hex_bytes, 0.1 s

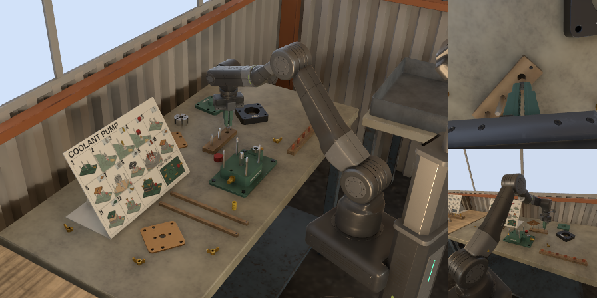R 32 1104 1855, 0 100 0, 97 0 26, 6. Base. Camera 1169, 1 55 83, 100 -1 0

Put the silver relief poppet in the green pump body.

73B82776980080072BFFF800800800
